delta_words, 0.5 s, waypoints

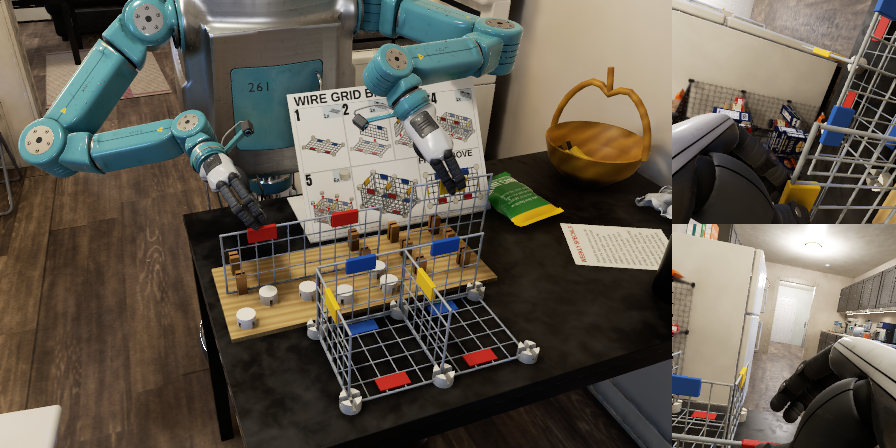R -126 522 828, 62 69 -37, -1 -46 -89, 30, tips 15 24 124, 21 69 125, 4 70 125. L 200 484 876, 50 86 7, -27 8 96, 1, tips 16 -36 124, 21 -52 126, 6 -53 124. Camera 681, 0 54 84, 100 0 0

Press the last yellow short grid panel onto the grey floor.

R right 0 close 1t500500500i500500500m500500500 L right 31 up 85 near 53 cw 34 tipleft 1 close 1t506460478i497529483m499512493
